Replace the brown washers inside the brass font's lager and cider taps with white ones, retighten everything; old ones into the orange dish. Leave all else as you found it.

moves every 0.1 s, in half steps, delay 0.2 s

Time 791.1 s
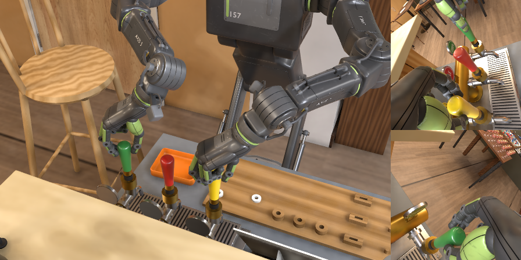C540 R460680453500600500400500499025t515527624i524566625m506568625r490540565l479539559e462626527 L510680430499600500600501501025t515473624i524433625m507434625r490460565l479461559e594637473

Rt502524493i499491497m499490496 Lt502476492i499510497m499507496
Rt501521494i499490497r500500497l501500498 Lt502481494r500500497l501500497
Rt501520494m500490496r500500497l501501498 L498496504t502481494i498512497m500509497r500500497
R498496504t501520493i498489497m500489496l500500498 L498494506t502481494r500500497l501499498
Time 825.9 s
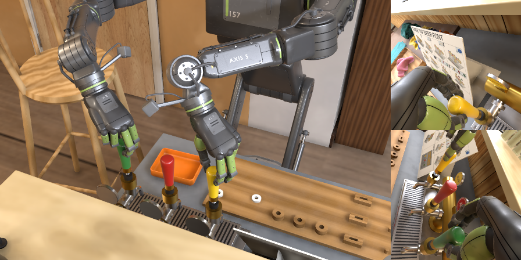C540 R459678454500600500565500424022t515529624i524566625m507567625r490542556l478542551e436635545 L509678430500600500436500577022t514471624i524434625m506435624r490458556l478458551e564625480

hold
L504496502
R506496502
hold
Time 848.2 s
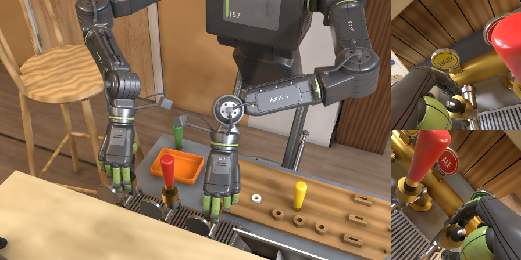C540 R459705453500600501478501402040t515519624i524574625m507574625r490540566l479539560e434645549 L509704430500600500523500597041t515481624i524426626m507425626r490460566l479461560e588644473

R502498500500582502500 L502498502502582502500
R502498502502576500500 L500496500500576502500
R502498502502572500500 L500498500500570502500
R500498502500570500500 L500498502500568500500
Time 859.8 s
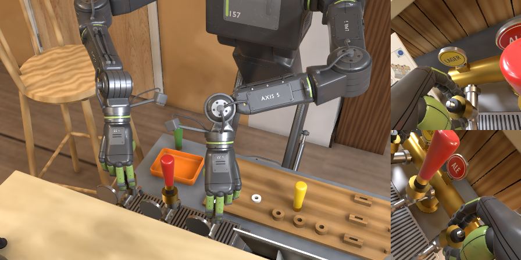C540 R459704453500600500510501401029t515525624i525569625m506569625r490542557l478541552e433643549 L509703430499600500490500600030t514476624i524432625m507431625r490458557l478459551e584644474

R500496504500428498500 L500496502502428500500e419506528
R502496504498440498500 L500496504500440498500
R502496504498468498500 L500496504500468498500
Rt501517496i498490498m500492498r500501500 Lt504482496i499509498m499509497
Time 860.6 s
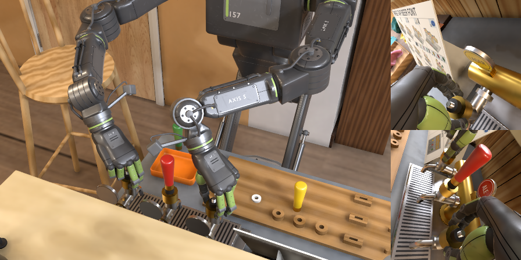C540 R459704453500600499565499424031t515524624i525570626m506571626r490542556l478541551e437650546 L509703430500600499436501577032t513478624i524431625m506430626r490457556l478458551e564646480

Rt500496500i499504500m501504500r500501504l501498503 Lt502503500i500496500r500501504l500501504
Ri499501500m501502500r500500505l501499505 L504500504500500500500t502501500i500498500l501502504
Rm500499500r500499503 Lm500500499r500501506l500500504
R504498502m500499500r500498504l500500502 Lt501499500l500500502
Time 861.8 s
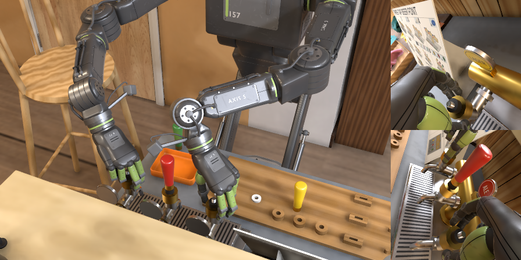C540 R460704453500600500565500424040t515519624i524574625m506575625r490540566l478539559e438650545 L509703430500600500435500576040t515481624i524425625m506426625r490460566l478460559e563646480

R502498502500526500500 L502498502500526500500
R502498502500554502500e477476523 L502498502500554500500
R502496502500568502500 L504496502500568502500
R504494502500570500500 L504496502500570502500e569492479
R504498502500568500500e498492500 L504498500500568500500
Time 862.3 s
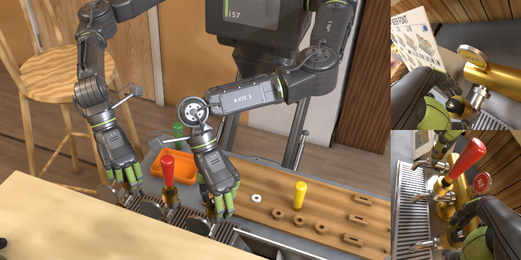C540 R459704453500600500548500412040t515519624i524574625m506575625r490540566l479539559e435647548 L509704430501600500452500588040t515481624i524425625m506426625r490460566l479461560e570646477

R502498500500572500500e506514494 L502498500500570500500e561492487
R502500502500580500500 L502500502502576502500
R502494500498584500500 L502496502502580502500
R502496500498584500500 L504498502500582502500e554496497
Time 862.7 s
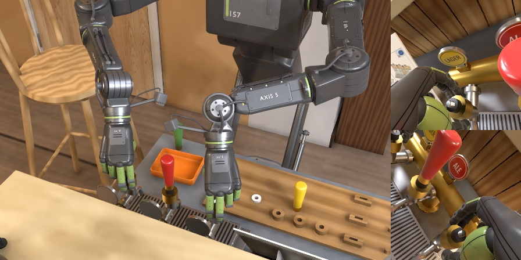C540 R460704454500600501497501400040t515519624i524574625m506575625r490540566l479539559e434645549 L509704430501600500504500600040t515481624i524425625m506426625r490460566l479461560e585644474

R502498500500582500500 L502498502500582502500e540488498
R500498500500582502500 L502498502500580500500
R500498500500576502500 L500498500500574502500
R500498502502570500500e556502455 L500496500500570502500
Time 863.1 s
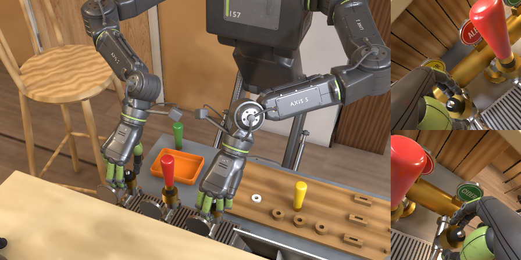C540 R460704453500600500440500420040t515519624i524574625m506575625r490540566l479539559e440645542 L509704430500600500561500579040t515481624i524425625m506426625r490460566l479461560e597642473

R500498504502568498500 L500496502500568500500
R502498502500570500500 L500496502500570500500
R502500502500572500500t500502500i500497500m500497500 L500498504500572502500t500498500i499503500m500503500
R502498504500550500500t500505500i500495500m500495500 L500498504498552502500t500495500i499505500m500505500
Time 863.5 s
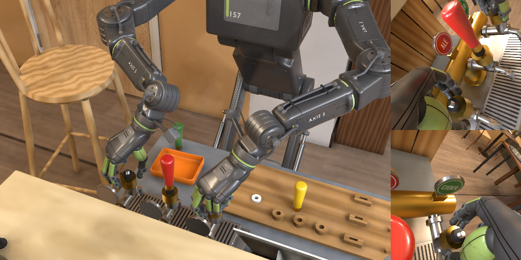C540 R460704453500600500407500464040t515519624i524574625m506575625r490540566l479539559e451646533 L509703430500600501593500537040t515481624i524425625m506426625r490460566l479461560e598645473

R500496504500520502500i500495500m500495500 L500498504498522500500i500505500m500505500
Rt500504500i500500499m500500499 Lt500496500i500505500m500505500
R500498504500498500500t500501500i500498500m500498499 Lt500494499i500504499m500503499
R500498504500476500500t501513497i499492499m500493498r500500498l500500499 L502498504500478500500t501481496i499509498m500508497r500500497l500500498
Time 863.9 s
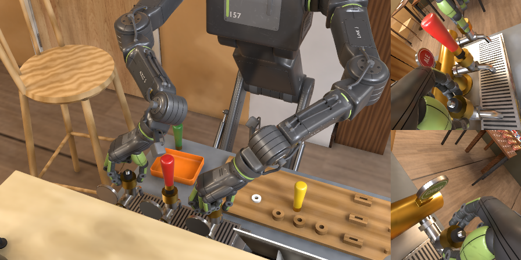C540 R460704453500600500400500500034t515523624i524571626m506572626r490540566l479539559e462647527 L509704429500600500600500501034t515478624i524429626m506430625r490460566l479461560e592649474

R500498504500448500500t502524493i498486497m500487496r500500497l500500497e449492527 L502498504500448500500t503471490i498514496m499513494l501500497e530480496
R500496504500432500500t503530489i498484495m499485494r500500497 L502498504500434500500t504470490i498514496m499514495r500500497
R500496504500430498500t502529490m499485495r500500497l501500497 L500498504500432500500t505469489i498517495m499516494r500500497l501499497
R500496502500432498500t502530490i498484496m500485495r500500497 L500498504500432500500e504488498
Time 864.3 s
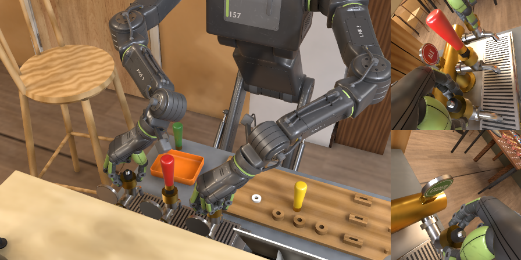C540 R460704453500600500402500481030t516525624i524570626m506570625r490540564l479539558e456647530 L509704430500600500598500519030t514476624i524431625m506431625r490460564l479461558e596647473

R500496502500430500500r500500497l501501498 L500498504500428498500r499500497l500500498e496506502
R500496502500424500500r500500497l500500498 L500498504500422500500r499500497l500500498
R500498502500418498500e454494546 L500498502500416500500
R500498502498416498500r500501497l500500498 L500498502500414500500r500499497l500499498
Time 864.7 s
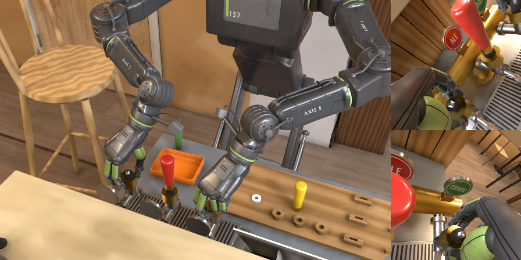C540 R460704453500600501425500434029t516525624i524569625m506569625r490540561l479540555e444646539 L510703430500600500576500565029t514475624i525431625m506431625r490460561l479460555e599644473

R500498502498418500500e470492533 L500498502500416498500
R502498502500420500500 L500498502502418498500
R502498502500424500500t501530489r499501499l500501499 L500498502502422500500t505470489r500499499l500499499e427504510
R502498502500428500500 L500496502500426500500
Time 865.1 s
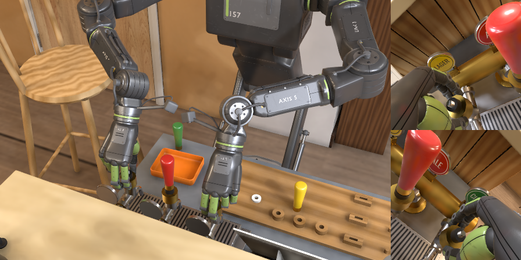C540 R460704453500600500478500403029t516525624i524569626m506569625r490541558l479540553e435644548 L509703430500600500523501597029t514475624i525431625m506432625r490459558l479459552e590645473

R502496502500428500500 L500496502500428498500
R502496502500428500500r500501499l500501499 L500496502500428498500r500499499
R502496502500426500500 L500496502502428500500
R504496502498446500500 L502496502502448500500
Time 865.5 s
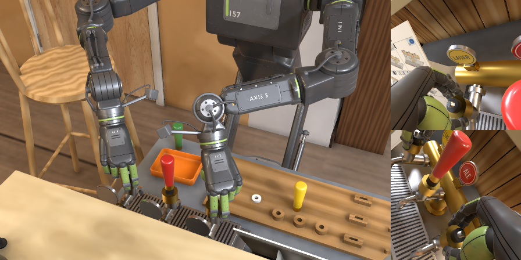C540 R460704453500600500532500405029t516525624i524569626m506569625r490541557l478541552e434646549 L509703430500600499468500595029t514476624i524431625m506432625r490458557l478458552e575646476

Rt501527491i498486496m500487496r500501500 L502496502500476500500t506472491i497514496m500513495
R504496502500494500500t500513497i499494498m500494498 Lt503487497i499506499m500506498
Rt500499500i500501500m500501500r500499500 Lt500501500i500499500m500499500
R504498500500522502500t500497500i500503500m500502500r500499500 L502498502502522500500t500503500i501498500m500498500e516490491
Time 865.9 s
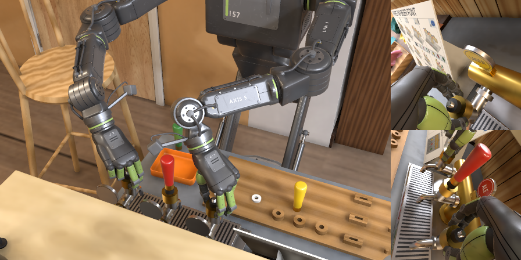C540 R459704453500600499564499423029t515525624i525569626m506569625r490542556l478542551e438650545 L509703430500600499436501577029t514476624i524432625m505432625r490458556l478458551e564647480

R502498502500554502500t500496500i500504500m500504500 L500498502502552500500t500504500i500496500m500496500
R502496504500568500500t500496500i499506500m500505500r500499502l500499501e477472519 L502498504502568500500t501505500i500495500m500495500r500502502l500501502
R504496502500570500500t500497500i499503500m500502500r500499506l501498505 L504498504502570500500t501503500i499497500m501495500r500502506l500501503
R504498500500570500500t500499500r500499506l500499504 L504498502502568500500t501501500m501498500
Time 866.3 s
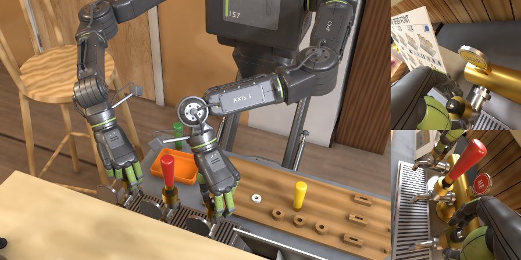C540 R459704453500600500549500413036t515521624i525572626m506572625r490542556l478542551e435649548 L509703430500600499451501587036t514479624i525429625m505429625r490458556l478458551e569646477

R504500500500572500500l500499502 L504500502502570502500t500499500l501502503
R502498500500578500500r500500502l501498503 L502500502500576502500t500499500m500501500r500500502l501502503e565494489
R502496502500582500500r500500502 L502498502500580502500r500500502l501501503
R500496502500584500500r500500502 L504496502500582502500r500500502
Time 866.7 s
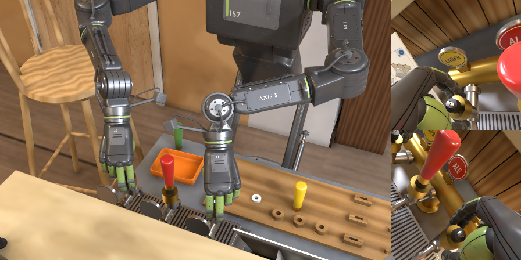C540 R460704453500600500498500400041t515519624i524575626m506574625r490540562l478540555e434643549 L509703430500600500502500600042t515482624i524426625m506425625r490460562l478460555e584645474

R502496500500582500500r500500502l500500502 L504496500500582502500r500500502l500500502e542496498
R502498500500582500500r500500502 L502498500500580500500r500500502
R500498502500578500500 L500496500500574502500
R500500502500572500500l500501501 L500498502500572502500l500500501
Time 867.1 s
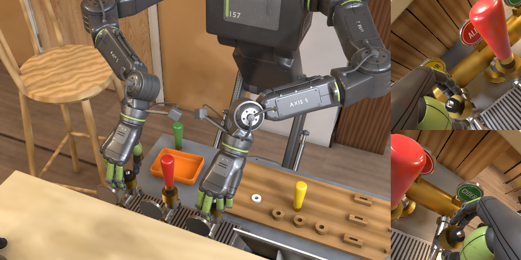C540 R460704453500600500441500419041t515519624i524575626m506574625r490540565l479538558e440642542 L509704430500600500560500580041t515481624i524426625m506425625r490460564l479461558e597644473

R502498502500570500500 L500496502500570500500
R502498504502572500500 L500498502500572500500
R502498504502570500500t500503500i500497500m500498500 L500498502500572500500t500498500i500503500m500503500
R502498504500550502500t500505500i500494500m500495500 L500498504498552502500t500495500i500505500m500505500
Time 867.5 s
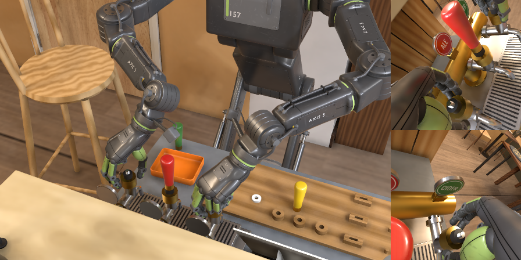C540 R460703453500600500407500464041t515519624i524575626m506574625r490540566l479539559e451644533 L509703430500600501593500537041t515481624i524426625m506425625r490460566l479461559e598646473

Rt500505500i500494500m500495500 L500496506498522502500i500505500m500505500
R500498504t500504500i500497500m500500499 L502496504t500496500i500505500m500505500
Rt500502499i500497499m500498499 Lt500494499i500504499m500503499
Rt501514497i499492498m500492498r500500498l500500498 Lt502482496i499509498m500508497r500500498l501499498
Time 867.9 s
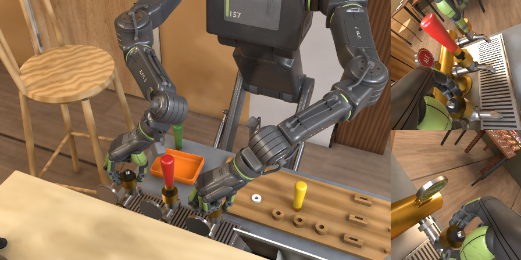C540 R460704453500600500400500500034t515523624i524571626m506571626r490540566l479539560e462646527 L509704430499600500600501501034t515478624i524430626m506429626r490460566l479461559e592650474

Rt502525492i498486496m500487496r500500497 Lt503471491i498514496m500514494r500500497
Rt503530490i498483496m499485495r500500497l501500497 Lt503470490i498514496m500514494l501500497
Rr500500497 Lt503469489i498516495m500516494r500500497l500500497
Rt502529490m499485495r500500497l501501497 Lr500500497
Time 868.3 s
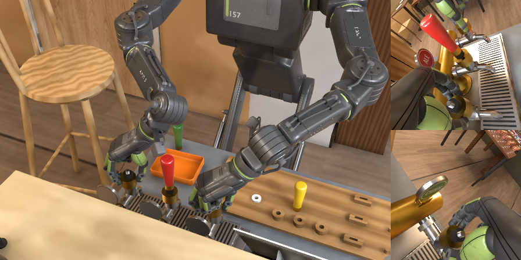C540 R460704453500600500400500499031t515524624i524570625m506570625r490540564l478539558e462646527 L509704430500600500600500501030t515476624i524431625m506431625r490460564l479461558e592650474

R498496504i497483495r500500497 L498494504r500500497l500500498
Rr500500497l500500498 Lm499516494r500500497l500499498
Rr500500497l500500498 L498494506
Lr500499497l500499498
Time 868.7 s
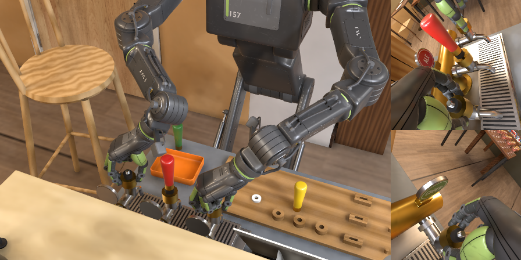C540 R460704453499600500400499499030t516525624i524569626m505570625r490540561l479540555e462646527 L509704430500600500600500501029t515475624i524432625m506431625r490460561l479461555e592650474

L498494504
R498496506500494498500r499501498l500501498 L498494504500494500500
R498496506500468498500e467490516 L498494504500466500500r499499499l500499499e516482495
R498496504500440500500 L498494504500440500500
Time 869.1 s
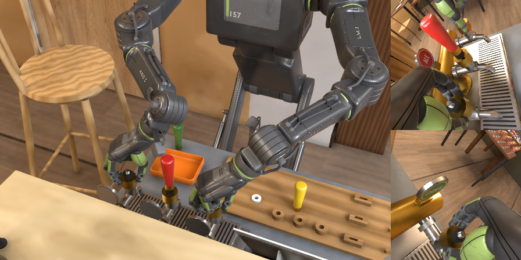C540 R460704453500600500400500499030t515525624i524569626m505569625r490540558l479540553e462646527 L509704430500600500600500501029t515476624i524432625m506432625r491459557l479459552e592650474

R498496506500430500500t502530489r500502499l500501499 L498494504500432500500
R498496504500430500500 L498496504500432500500r500498499
R498498504500432500500e448492539 L498496504500430500500e500486500
R498498504498428498500 L498496506500426500500
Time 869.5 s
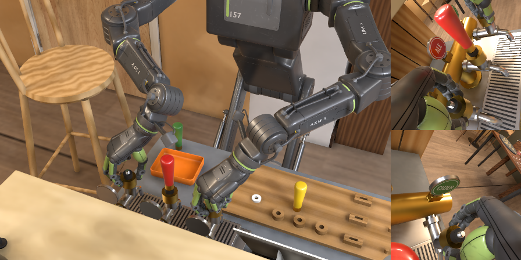C540 R460704453500600500407500463030t516524624i523569626m505569625r490541556l478541551e451644533 L509703430500600500593500537029t514476624i524432625m506432625r490458556l478458551e598645473

R498498504500420498500 L498496504500420500500
R498498504500416500500 L498496504500416500500
R498498504500416500500t500530489m501487495e466490536 L498496504500416498500
R498498504500418498500 L498496504500416498500
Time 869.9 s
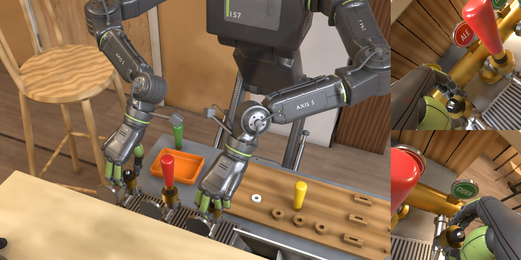C540 R460703453500600501441500420030t516524624i523569626m505569625r490543556l478542551e440643542 L509703430500600500560500580029t514476624i524432625m506431625r490457556l478458551e597642473

R498498504500422498500 L500496502500420500500
R498498504498426498500 L500494502500426500500t506470489m500515494e425502510
R498498502498430500500e502516498 L500494504500430498500
R500496502500432500500 L500494504502430498500
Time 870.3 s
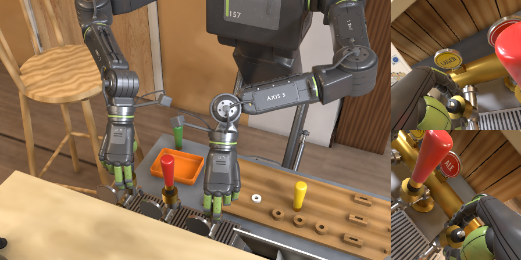C540 R460703453500600501498501400030t515525624i524569626m507570625r490543556l478542551e433642549 L509703430499600500502500600029t513476624i524432625m506431625r490457556l478458551e585643473

R500498502500430500500 L498494502502428500500
R500496504500432498500 L500494504500432500500
R500496504500456498500 L500494504500456498500
Rt501523493i499488496m499489496 Lt505477493i498512497m500512496
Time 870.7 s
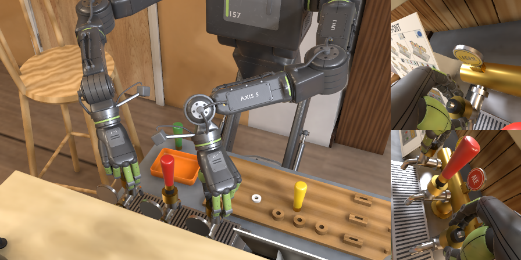C540 R459703453499600500549500413030t515525624i524569626m507570625r490543556l478542551e435647548 L509703430499600500452500587029t513476624i524432625m506431625r490457556l478458551e570644477

Rt501508498i500496499m500496499 Lt502492499i499504499m500504499
R500496502500504500500t500499500i500501500m500501500 L500494504502504500500t500501500i500499500m500499500
R500498502500530500500t500497500i499503500m500503500 L500496504502528500500t500503500i500497500m500497500
R500498502500558502500t500495500i499505500m500505500 L500496504502556500500t500505500i500495500m500496500
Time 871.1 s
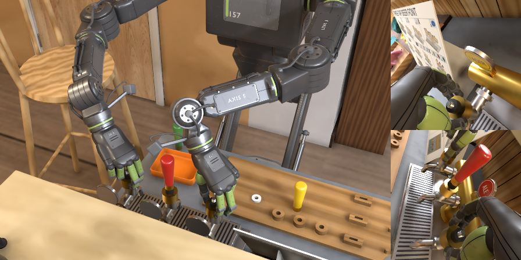C540 R459703453500600500565500424030t514525624i524570625m506570625r490543556l478542551e438649545 L509703430500600499436501577029t513476624i524432625m506431625r490457556l478458551e563645480

R502496502500568502500m500503500e481466517 L504498506502568500500t501505500i500495500m500496499r500502504l500501501e567490475
R504496502500568500500m500501500 L506500504500568500500t502503500i500497500m501497499r500501503l501502505
R504498500500568498500m500499500e500492498 L504500502500566500500t502500500m501500500r500502507l500501504
R504500500500572500500i500499500r500497503l500499501e506510494 L504500500502570502500i499500500r500501504l500501502
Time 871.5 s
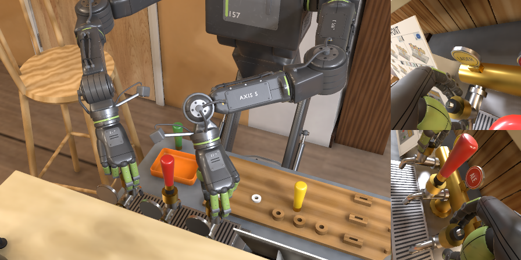C540 R459703454499600500534500406040t514520624i524575626m506575625r490543556l478542551e434645549 L508703430500600500466500594040t513481624i524427625m506426626r490457557l478459551e574643476

R504498500500580500500r500498506l501498505 L502498500502578502500r500500504l500500502
R504496500498584500500r500499505l500499504 L504498502500582500500r500500502e560496493
R502494500498584502500t501500500r500500503l501499506 L504498502500582502500r500500502
R502498500500582500500r500500502 L502498502502582502500r500500502l500500502e538494498
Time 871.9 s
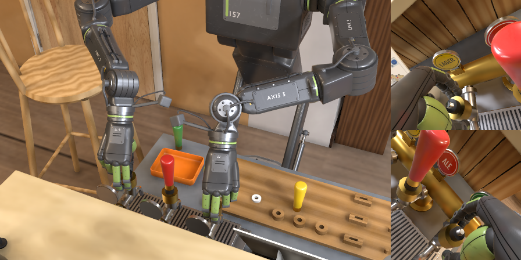C540 R459704454500600501481501402041t514519624i523575626m506574625r490540559l478540552e434644548 L509703430500600500520500598041t515481624i524426625m506425626r490459563l478460556e588643473

R500498500500580500500r500500502l501499504 L502498502502578500500r500500502
R500498502502576500500r500500502l500500502 L502496500500572502500r500501501
R500498502502572500500r500500502e558498453 L502498500500570502500l501500501
R502498502500568500500r500500502 L500498502498570500500
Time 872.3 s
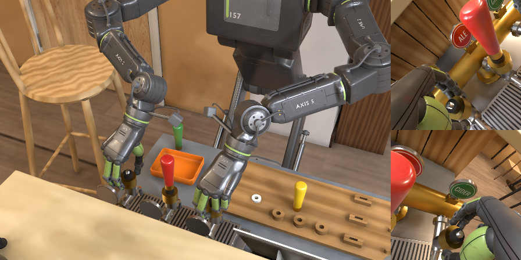C540 R459703453500600500427500431041t515519624i523574626m506574625r490540563l479539558e442645540 L509703430501600501573499568040t515481624i523426625m506426626r490459565l478460558e598641473

R502496502500570502500r500500502 L500496502498570500500
R502500504500570500500t500503500i500496500m500496500 L500498504500570500500t500497500i500503500m500504500l500501501
R502498504500546500500t500504500i500495500m500495500 L500498504500550502500t500495500i500505500m500505500
R500498504t500504500i500495500m500495500 Li500505500m500506500
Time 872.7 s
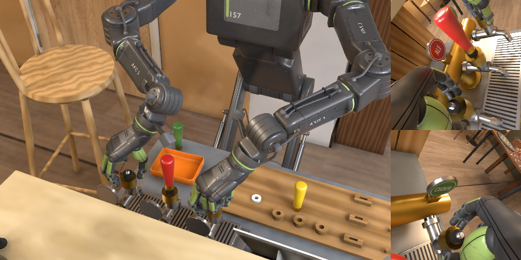C540 R459703453500600500402500479041t515519624i523574626m506574625r490540565l479539559e455645530 L509703430500600500597500522040t515481624i523426625m506426626r490460566l479460559e596646473

R500498504500502500500t500504500i500495500m500500499 Lt500501500i500505500m500505500
R500498504500498500500t500499500i500499499m500499499 Lt500497499i500501499m500502499
R500498504500476500500t500509498i499495498m500494498r500500499l500500499 L500498504500476498500t501484496i499506498m500506497r500500498l501499498
R500498504500446500500t501519495i499490497m500489497r500500497l500500497 L502498502500446498500t502472492i499510497m499511495r500500497e530478498
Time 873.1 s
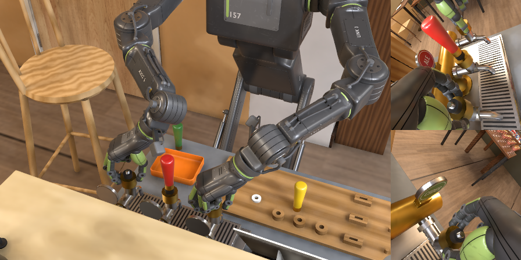C540 R460703453500600500400500500033t515522624i524570626m506571626r490540566l479539559e462646527 L509703430499600500600501501034t515479625i523431625m506431626r490460566l478461560e592649473

R500496504500430500500m500491498l501500497 L500496504500430500500t504468490i499513497m499514495r500500497l501500497
R500496504500430500500t501520495i499489498m499490497r500500497 L500496504500430500500t503470491r500500497l500500497
R500496504500432500500t501523493i498488497m499489496r500500497l501501498e446492539 L500496504500432500500t503470490i498514496m500516494r500500497e506486500
R500496502500430498500t501527491i498485496m499486495l500500498 L498498504500428500500r500500497l501500498e490502500
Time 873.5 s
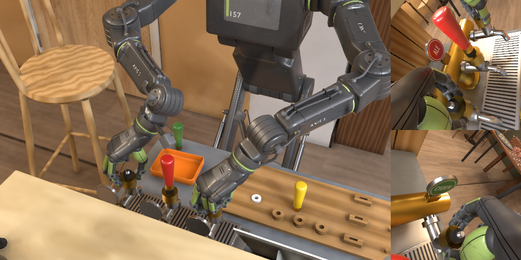C540 R460703453500600500406500467030t516524624i524569625m507570625r490540563l479539557e452645532 L509703430500600500594499533030t515476624i524432625m506431625r490460563l479461558e598645473

R498498504500422498500t501528491r500500497l500500498 L500498504500420500500t504471490r500500497l501499498
R498498504498416498500l500500498 L500498504500416500500
R500498504498416498500r500501497l500501498e462494540 L500498502500416500500t505471490r500499498l500500498
R500498504500418500500l500501498 L500498504500418498500r500499498l500500498
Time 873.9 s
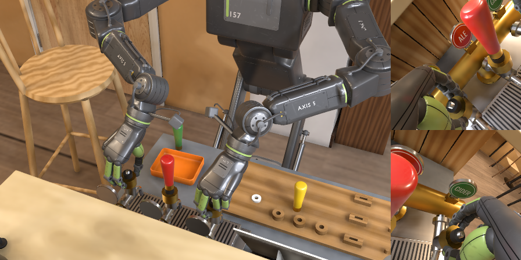C540 R460703453500600501437500423029t516524624i524569625m506569625r490540560l479540555e440644542 L509703430500600500563500577029t514476624i524432625m507430625r490460560l479460554e597643473

R500498504500420500500e483496519 L500498504500418498500
R500498504500424498500r500501498l500501498 L500498504500422498500
R500498504500428498500 L500498502500426500500r499499499l500499499
R500498504500430498500 L500498504502428500500
